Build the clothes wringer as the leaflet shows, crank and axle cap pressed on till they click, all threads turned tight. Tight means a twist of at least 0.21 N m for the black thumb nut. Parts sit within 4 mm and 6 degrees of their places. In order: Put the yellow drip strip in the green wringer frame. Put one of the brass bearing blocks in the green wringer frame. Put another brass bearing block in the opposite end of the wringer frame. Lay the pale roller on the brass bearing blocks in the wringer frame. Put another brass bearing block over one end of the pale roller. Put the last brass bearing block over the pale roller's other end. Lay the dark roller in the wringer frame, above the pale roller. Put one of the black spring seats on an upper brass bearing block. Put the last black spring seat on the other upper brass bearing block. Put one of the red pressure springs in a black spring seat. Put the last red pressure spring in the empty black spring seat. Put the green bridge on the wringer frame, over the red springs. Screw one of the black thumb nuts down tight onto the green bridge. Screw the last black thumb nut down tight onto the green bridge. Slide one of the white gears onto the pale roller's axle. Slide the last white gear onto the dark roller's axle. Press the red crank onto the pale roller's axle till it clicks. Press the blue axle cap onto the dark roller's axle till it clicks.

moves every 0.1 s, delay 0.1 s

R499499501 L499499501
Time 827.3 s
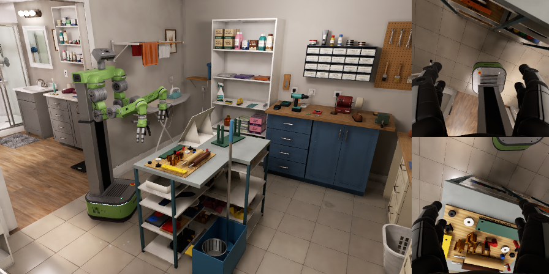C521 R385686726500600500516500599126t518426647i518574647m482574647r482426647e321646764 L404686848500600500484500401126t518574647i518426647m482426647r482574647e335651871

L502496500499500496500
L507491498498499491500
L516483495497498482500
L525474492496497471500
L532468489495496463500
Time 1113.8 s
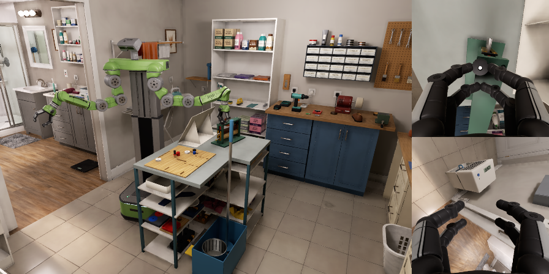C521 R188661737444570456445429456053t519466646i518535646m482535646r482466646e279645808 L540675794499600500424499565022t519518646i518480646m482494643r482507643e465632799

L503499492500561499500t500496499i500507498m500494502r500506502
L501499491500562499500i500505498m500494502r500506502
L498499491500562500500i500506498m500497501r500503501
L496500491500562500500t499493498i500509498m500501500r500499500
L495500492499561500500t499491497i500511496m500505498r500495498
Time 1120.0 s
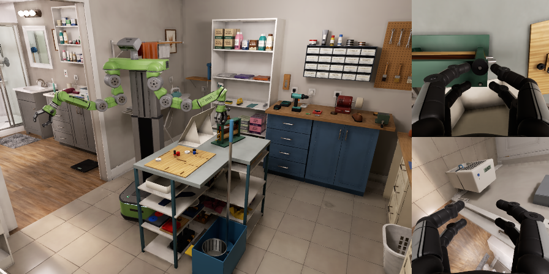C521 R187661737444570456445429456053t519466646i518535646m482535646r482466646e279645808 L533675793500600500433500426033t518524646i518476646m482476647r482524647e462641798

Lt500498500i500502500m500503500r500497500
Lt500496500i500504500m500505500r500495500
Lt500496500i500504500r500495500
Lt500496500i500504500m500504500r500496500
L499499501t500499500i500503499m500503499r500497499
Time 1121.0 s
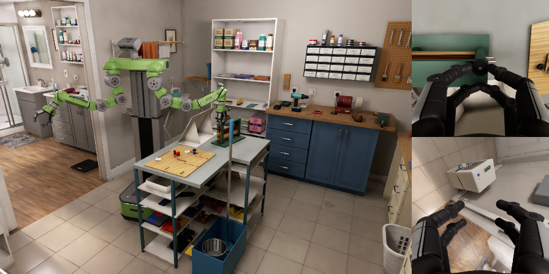C521 R188661737444570456445429456053t519466646i518535646m482535646r482466646e279645808 L533675793500600500431500427022t518518646i518481646m482494641r482506641e462640798

L505498505500547500500
L507499504499559500500
L509499503499561499500t500486495i500522492m500508497r500492497
L509498501500562499500t500488496i500519493m500506498r500494498
L508498499500562499500t500489496i500516495m500503499r500496499
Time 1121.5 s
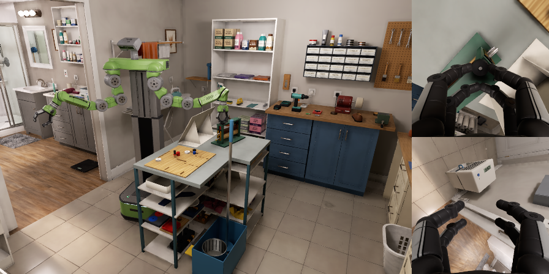C521 R187661737444570456445429456053t519466646i518535646m482535646r482466646e279645808 L537675795500600500401500516022t518518646i518481646m482494642r482506642e464636799

L507499496500562500500t500491497i500513496m500501500r500499500
L506499494500561500500t500494498i500510497m500497501r500502501
L505499493500561500500t500495499i500508498m500495502r500504502
L503499492500561500500t500496499i500506499m500494502r500506502
L500499492500562500500t500497499i500504499m500495502r500506502
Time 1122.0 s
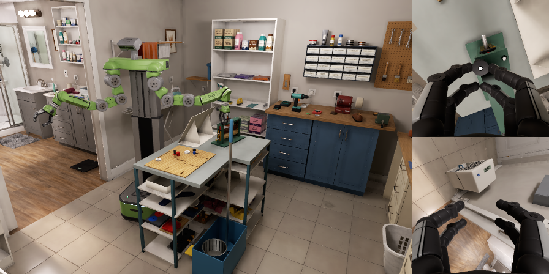C521 R188661737444570456445429456053t519466646i518535646m482535646r482466646e279645808 L541675792499600500469500595023t518520647i518480647m482489644r482510644e466629797

L499499491500562499500i500503499m500496501r500505501
L497500491499562500500t500498499m500497501r500504501
L494499492500561500500t500497499i500504499m500499500r500501500
L493499494500561500500t500493497i500509497m500504498r500495498
L492500495500561500500t500488496i500514495m500510496r500489496
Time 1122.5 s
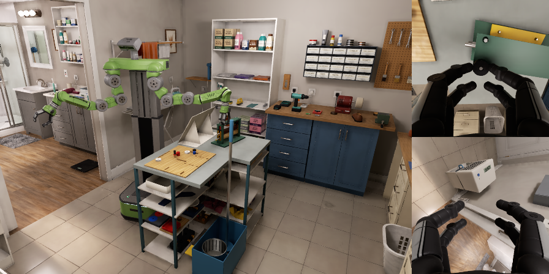C521 R187661737444570456445429456053t519466646i518535646m482535646r482466646e279645808 L540675787500600500571500570024t518520647i518480647m482486645r482514645e464625795

L491499496500562500500t500483494i500521492m500516493r500483493
L490499498500562500500t500483494i500522491m500514494r500486494e492501499
Re500503500 L489499500500562500500t500486495i500519493m500507497r500493497e491502501
L489499502500561500500t500490496i500514495m500502499r500498499e492505501
L490499504500561500500t500492497i500510497m500498501r500502501e492503502
